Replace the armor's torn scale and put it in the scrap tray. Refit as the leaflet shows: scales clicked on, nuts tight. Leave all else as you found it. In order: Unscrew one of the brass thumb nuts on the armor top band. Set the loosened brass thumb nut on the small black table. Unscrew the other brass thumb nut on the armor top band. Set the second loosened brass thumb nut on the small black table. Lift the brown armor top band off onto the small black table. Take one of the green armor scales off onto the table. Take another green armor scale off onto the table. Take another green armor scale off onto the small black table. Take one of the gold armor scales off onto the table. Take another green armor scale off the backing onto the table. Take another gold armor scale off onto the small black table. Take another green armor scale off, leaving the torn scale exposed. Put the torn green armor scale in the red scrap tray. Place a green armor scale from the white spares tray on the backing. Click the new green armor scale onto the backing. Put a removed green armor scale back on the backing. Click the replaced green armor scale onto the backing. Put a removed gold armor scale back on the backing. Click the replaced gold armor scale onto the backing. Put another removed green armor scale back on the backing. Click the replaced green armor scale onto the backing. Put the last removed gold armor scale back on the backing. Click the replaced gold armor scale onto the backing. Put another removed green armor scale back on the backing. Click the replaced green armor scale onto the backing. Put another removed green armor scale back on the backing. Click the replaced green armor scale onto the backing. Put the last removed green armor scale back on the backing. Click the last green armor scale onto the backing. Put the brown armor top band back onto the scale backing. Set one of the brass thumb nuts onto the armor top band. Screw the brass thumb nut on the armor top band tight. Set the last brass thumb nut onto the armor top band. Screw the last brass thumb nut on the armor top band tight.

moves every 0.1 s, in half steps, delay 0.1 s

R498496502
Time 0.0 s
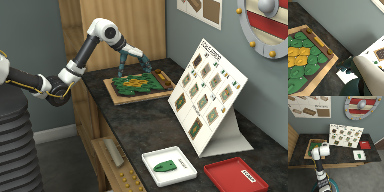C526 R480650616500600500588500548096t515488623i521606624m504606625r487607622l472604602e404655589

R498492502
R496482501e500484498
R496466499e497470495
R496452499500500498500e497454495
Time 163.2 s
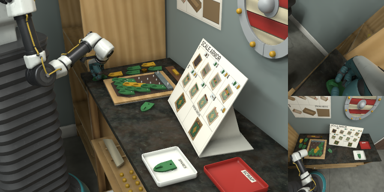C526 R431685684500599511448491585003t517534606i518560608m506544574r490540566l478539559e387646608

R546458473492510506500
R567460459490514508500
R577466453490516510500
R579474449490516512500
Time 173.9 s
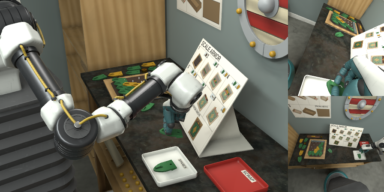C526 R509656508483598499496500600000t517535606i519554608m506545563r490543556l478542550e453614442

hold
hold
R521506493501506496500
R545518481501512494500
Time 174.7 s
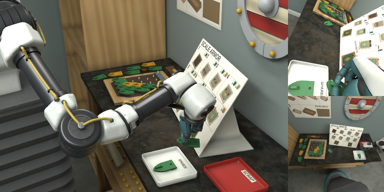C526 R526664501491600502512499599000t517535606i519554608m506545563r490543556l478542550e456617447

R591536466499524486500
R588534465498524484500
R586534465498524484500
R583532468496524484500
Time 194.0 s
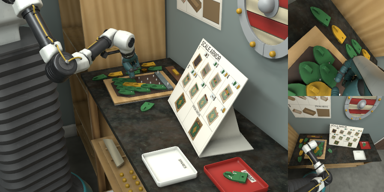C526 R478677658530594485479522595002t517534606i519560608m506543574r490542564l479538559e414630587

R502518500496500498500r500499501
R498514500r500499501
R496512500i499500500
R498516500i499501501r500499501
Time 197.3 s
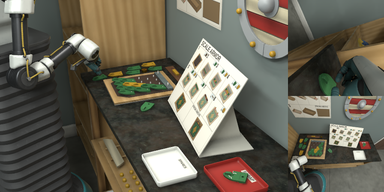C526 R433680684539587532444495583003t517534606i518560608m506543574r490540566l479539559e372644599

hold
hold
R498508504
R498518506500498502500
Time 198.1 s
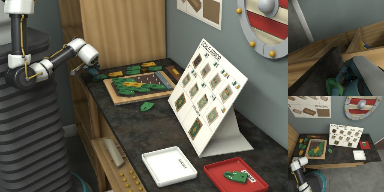C526 R432685685537586534442493581003t517534606i518560608m506543574r490540566l479539559e370644601

hold
Rt501498500
Rt501501499i500497499m500500499r500500499
Rt501503499i501495498m500500497r500500497l500500497
Rt501505498i501494497
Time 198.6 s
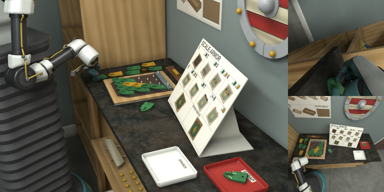C526 R432685685538586534442493581003t517534605i518560608m506543574r490540566l479539559e369644601

Rt501505498i501495498m500500497r500500497l501500497
R500498502t501503499m500500497r500500497l501501498
Ri500498500m500500497l501501498
R500496502i500497499m500500497r500500497l500500498
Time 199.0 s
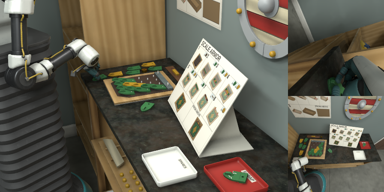C526 R432685685537587533442493581000t518537605i519556606m506543569r490540562l479540555e370644601

R500494502t500501500i500499500m500500497r500500497l500500498
R500492502t500500501r499501498
R500484502t500501500m500501499l500501499
R500476502i500498500r499502500
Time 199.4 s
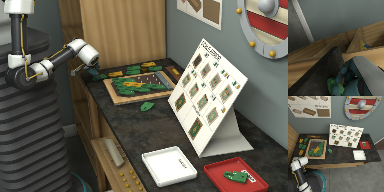C526 R432685685537587533442493581000t518536605i519556607m506543566r490540559l479540553e370644600

R500470504t500502499l500500501
R500466504m500500501
R500466504t500503499
R498470502
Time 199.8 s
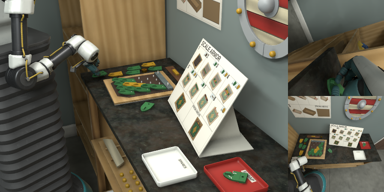C526 R432679685537586534442493581000t517536606i519556607m506544566r490542559l478541554e371644600

R498482502
Ri500498499
hold
hold
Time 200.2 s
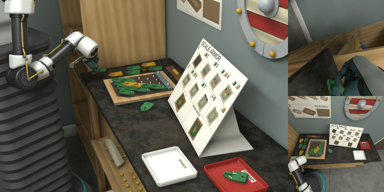C526 R432676685537586534442493581000t517537606i519556607m506544567r490542559l478540554e371644600

R520488496498504502500
R544480488496508506500
R568478480494514508500
R584484474494518512500
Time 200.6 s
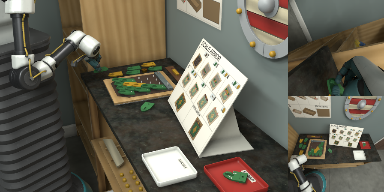C526 R436674684537587531445493583000t517537606i519556607m506544567r490542559l478540554e377643597

R592484472494518512500
R596486472494520512500
R594488472494520512500
R592492472496520514500
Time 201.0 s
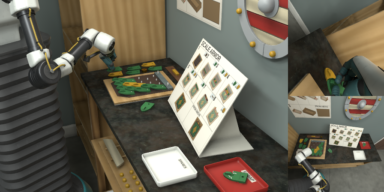C526 R454671677533592523456493590000t517537606i519556607m506544567r490542559l478540554e400635586

R590496472496518514500
R584504474496518512500
R556518482498512508500
R526530492i500497498
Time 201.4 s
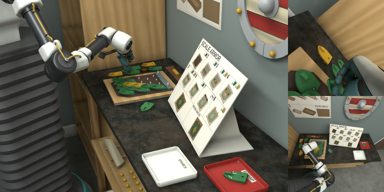C526 R472671671526595516469492595000t517537606i519556607m506544567r490542559l478540554e416627583

R506524498
R500512502498500498500i500497499
R498502502
hold
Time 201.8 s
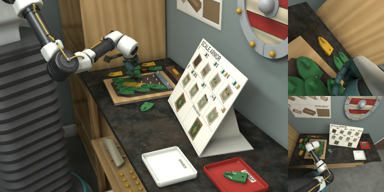C526 R476676669525596515472492596000t517537606i519556607m506544567r490542559l478540554e416628585

hold
R496500500
R494502498
R494504498
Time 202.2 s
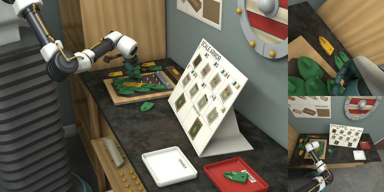C526 R476677669525596515472493596000t517537606i519556608m506544567r490542559l478540554e416628585

R496502500
R498502502
R498502502
R498502502
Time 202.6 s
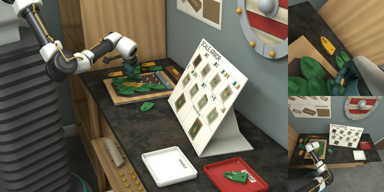C526 R475678669525596515472493596000t517537606i519556608m506544567r490542559l478540554e415629585

hold
R500500500
R500500500
R498500502
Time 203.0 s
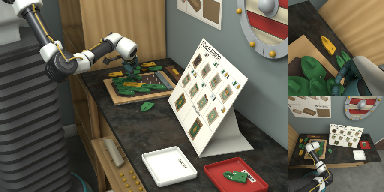C526 R475678669525596515472493596000t517537606i519556608m506544567r490542559l478540554e415629585

R496500504
R498500502
R500500502
hold
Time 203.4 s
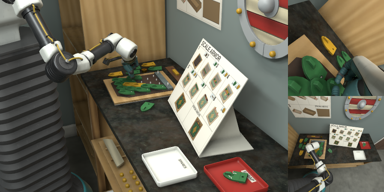C526 R475679669525596515472493596000t517537606i519556608m506544567r490542559l478540554e414629586

hold
R498498500
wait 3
Rt500501500i500498499
Rt501500500i500499500
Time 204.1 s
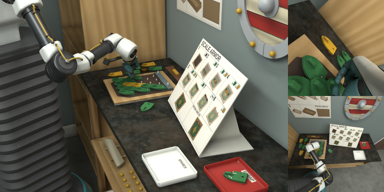C526 R475679669525596515472493596000t517537606i519556608m506544567r490542559l478540554e414629586

Rt500498500i500502500
Rt500497500i500503500
hold
Rt500499500
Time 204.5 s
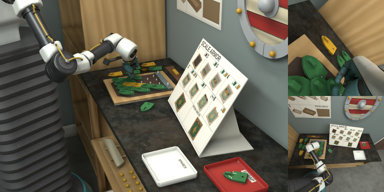C526 R475679669525596515472493596002t517534606i519558608m506544567r490542559l478540554e414629586

R500494502
R500486502
R502480502494502498500t500501500i499501500m500500502r500499502l500500501
R508480502482504496500m500499504r500500502l501499503
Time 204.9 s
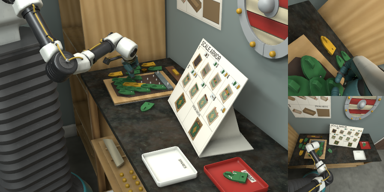C526 R476677669525596513472494596002t517534606i518559608m506544567r490542559l478540554e415629585

R520486500474506494500m500500502r500500502l501499504
R534492496470506494500m500500502r500500502l501499504
R540500492468506494500m500500502r500500502
R538508494468508494500t500499500m500501503r500500502
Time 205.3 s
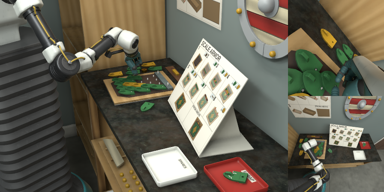C526 R481676667529596497475511596002t517535606i518560608m506544570r490542562l479539558e416632593

R526514496476506494500m500500502r500500502l500500501
R510518500m500500502
R502516500496500498500m500500502
R498514500r500499501
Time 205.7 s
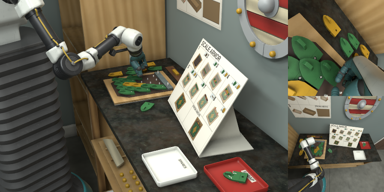C526 R485679666531594483479524595003t517534606i518560608m506543573r490542564l478539559e416636605

R498512498
R496516498i500501501r500499501
R496520498
R498520496i499503502
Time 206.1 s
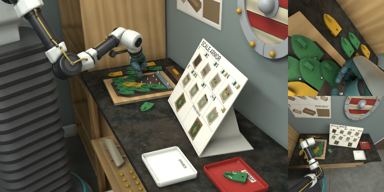C526 R486680666532593484479524595002t517534606i519557606m507544574r490541565l478539559e415637606

R498520494i499504503r500500501
Ri499505504
R496512494i499505505
R496500494i498506505
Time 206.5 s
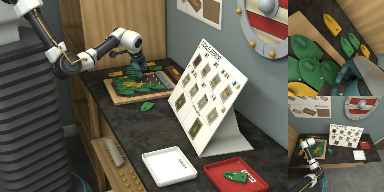C526 R486680667532594485479523595002t517534606i519557605m507544574r490540566l478539559e415637606

R496486496
R498468498i499505504
R498464500
R498476502i500498498
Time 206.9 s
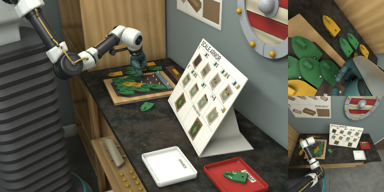C526 R486677666531593483479524595005t517534606i517563611m507544574r490540566l478539559e416636605

R496490500i501497497
hold
hold
R500488514502500500500
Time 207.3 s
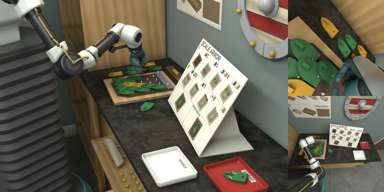C526 R485675665531593483479525595004t517534606i518561608m507544574r490540566l478539559e417636604

R502480530504500498500i500499500
R504484558510498494500
R506496580514496492500
R506504594516496492500
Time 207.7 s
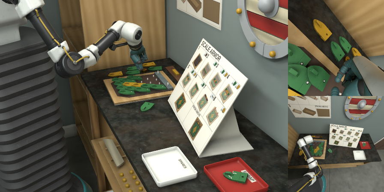C526 R487673676534593489478519596003t517534606i518560608m507544574r490540566l478539559e416638613

R508508598518496490500
R508510598518496490500
R508510598518496490500
R508508596518496490500
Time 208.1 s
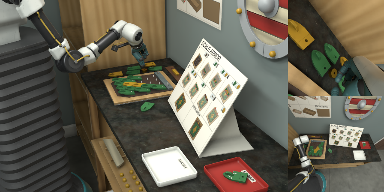C526 R489675694539592499477510597003t517534606i518560608m507544574r490540566l478539559e414640626

R508510596520496490500
R506512592520496490500
R506514588518496492500
R504516568514498494500
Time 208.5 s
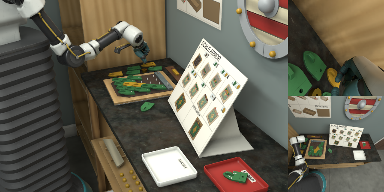C526 R491678714544589512475499597003t517534606i518560608m507544574r490540566l478539559e412638640

R502514548510498494500
R500508524
R498500510
hold
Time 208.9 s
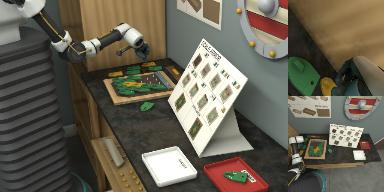C526 R492681723547586518473495596003t517534606i518560608m507544574r490540566l478539559e413636648

hold
hold
hold
R496496498
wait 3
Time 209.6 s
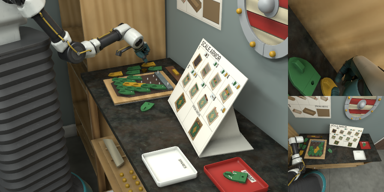C526 R492681722547586518473495596003t517534606i518560608m507544574r490540566l478539559e412636647

R498504500
R498510500502500500500
R498516500
R498516500
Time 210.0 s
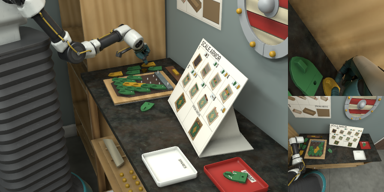C526 R492682722547586519473494596003t517534606i518560608m507544574r490540566l478539559e412636647

R498512500
R498504500
R496500500
hold
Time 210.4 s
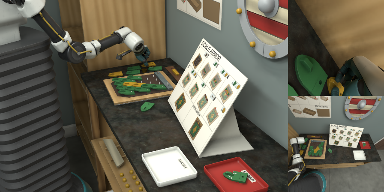C526 R492685722547586519473494596003t517534606i518560608m507544574r490540566l478539559e413636647

Rt500504501i500495500
hold
Rt500504500i500495500
Rt500498499i500499499
Rt501500498i501497498r500500499
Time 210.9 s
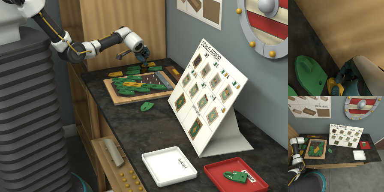C526 R492685722547586519473494596000t517537607i518557609m507544574r490540566l478539559e413636647

Rt501503497i501495497m500500497r500500497l501500498
Rt501505497i501494497
Rm500500497r500500497l501500497
R498496500t500503499i500496499m500500497r500500497
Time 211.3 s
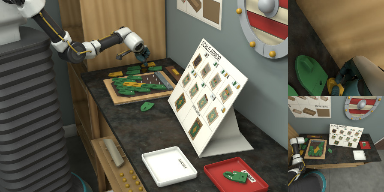C526 R492685722547586519473494596000t518536605i519555607m507544571r490540563l479539557e413636647

Rt500501500i500498500m500500497l500500498
R498494500m500500497r500500497l500500498
R498492500m500500497r500501498l500501498
R498488500t500503499i500498499
R498482500
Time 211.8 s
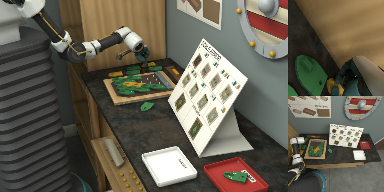C526 R492685722547586519473494596000t518536606i519555608m507544567r490540560l479539555e413636647

R498476500
R498468500
R498462500
R498464500
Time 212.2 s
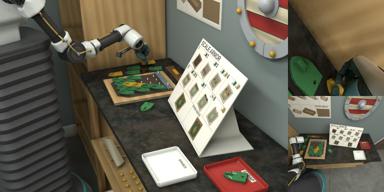C526 R492680722547586519473494596000t517536606i519555608m507544566r490541560l479540554e413636647

R498468500
R496480500
hold
hold
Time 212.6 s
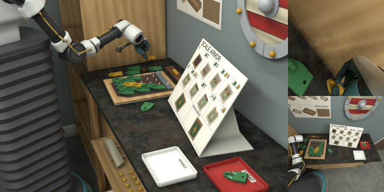C526 R492675722547586519473494596000t517536606i519555608m507544566r490541560l479540554e413636647

R498496502
hold
R494490488
R490482462500500504500
